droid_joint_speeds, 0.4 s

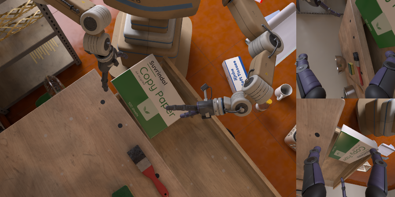R joints 138 8 -108 86 -70 39 13, 430 -79 248, 6 15 -99, -93 36 0, 126, tips 0 -75 146, 0 74 146. L joints 90 40 -58 66 -63 37 52, 563 152 285, 20 -93 -32, -8 31 -95, 126, tips 0 102 127, 0 -102 129. Torso joints 283. Camera 771 95 1323, -23 -3 -97, -14 99 0

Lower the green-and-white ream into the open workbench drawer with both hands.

[-0.27, 0.21, 0.35, 0.93, 0.02, -0.64, 1.24, 0.00, 0.000, 0.000, 0.000, 0.000, 0.000, 0.000, -0.28, -0.17, 0.01, -0.36, 0.21, -0.05, 0.08, 0.00, 0.000, 0.000, 0.000, 0.000, 0.000, 0.000, 0.000]
